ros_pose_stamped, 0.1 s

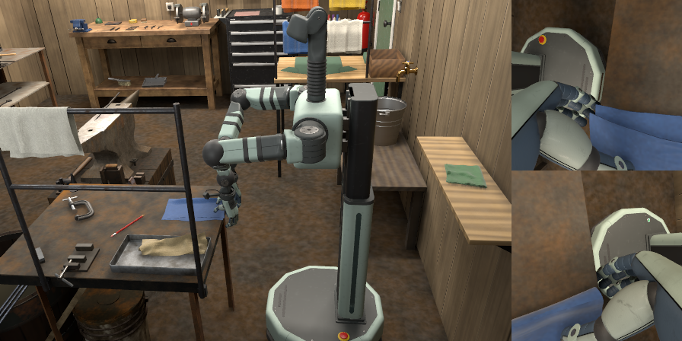R 426 -65 709, 49 37 -79, -69 -38 -61, 59, tips 13 3 105, 18 74 105, 3 76 105, -10 74 102. L 420 35 708, 53 -36 -77, 68 -36 64, 63, tips 12 1 104, 17 -75 105, 3 -74 105, -11 -73 102. Base. Camera 61 1487 1724, 13 -87 -47, -99 -12 -4
right_pose: {position: {x: 0.4255, y: -0.0651, z: 0.7090}, orientation: {x: -0.821, y: 0.469, z: -0.130, w: 0.298}}
right_gripper: {position: 0.0593}
right_thumb: {thumb_x: 0.0125, thumb_y: 0.0031, thumb_z: 0.1047}
right_index: {index_x: 0.0175, index_y: 0.0741, index_z: 0.1055}
right_middle: {middle_x: 0.0033, middle_y: 0.0759, middle_z: 0.1051}
right_ring: {ring_x: -0.0102, ring_y: 0.0737, ring_z: 0.1023}
left_pose: {position: {x: 0.4205, y: 0.0345, z: 0.7085}, orientation: {x: 0.812, y: 0.475, z: 0.145, w: 0.307}}
left_gripper: {position: 0.0626}
left_thumb: {thumb_x: 0.0125, thumb_y: 0.0010, thumb_z: 0.1044}
left_index: {index_x: 0.0174, index_y: -0.0750, index_z: 0.1055}
left_middle: {middle_x: 0.0034, middle_y: -0.0735, middle_z: 0.1054}
left_ring: {ring_x: -0.0108, ring_y: -0.0733, ring_z: 0.1021}
base: {forward: 0.0000, left: 0.0000, turn_left: 0.000}

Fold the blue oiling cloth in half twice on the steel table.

right_pose: {position: {x: 0.4227, y: -0.0643, z: 0.7087}, orientation: {x: -0.815, y: 0.464, z: -0.140, w: 0.316}}
right_gripper: {position: 0.0530}
right_thumb: {thumb_x: 0.0126, thumb_y: 0.0071, thumb_z: 0.1047}
right_index: {index_x: 0.0175, index_y: 0.0711, index_z: 0.1055}
right_middle: {middle_x: 0.0033, middle_y: 0.0709, middle_z: 0.1051}
right_ring: {ring_x: -0.0102, ring_y: 0.0717, ring_z: 0.1023}
left_pose: {position: {x: 0.4182, y: 0.0336, z: 0.7092}, orientation: {x: 0.806, y: 0.470, z: 0.157, w: 0.323}}
left_gripper: {position: 0.0536}
left_thumb: {thumb_x: 0.0125, thumb_y: -0.0040, thumb_z: 0.1044}
left_index: {index_x: 0.0174, index_y: -0.0710, index_z: 0.1055}
left_middle: {middle_x: 0.0034, middle_y: -0.0695, middle_z: 0.1054}
left_ring: {ring_x: -0.0108, ring_y: -0.0701, ring_z: 0.1021}
base: {forward: 0.0000, left: -0.0001, turn_left: 0.000}
